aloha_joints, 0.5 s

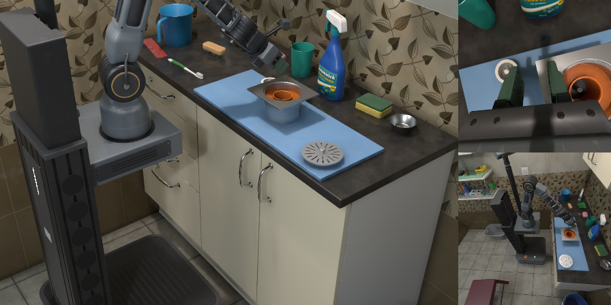R joints 15 10 127 79 6 92, 521 -108 137, 67 -9 -74, -9 -100 3, 36. Torso joints 498. Base. Camera -567 -1389 965, 48 67 -56, 82 -58 0
[0.268, 0.171, 2.212, 1.386, 0.098, 1.603, 0.38, 0.498, 0.000, 0.000, 0.000]

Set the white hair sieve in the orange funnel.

[0.002, 0.247, 2.168, 1.490, -0.318, 1.972, 0.38, 0.498, 0.000, 0.000, 0.000]
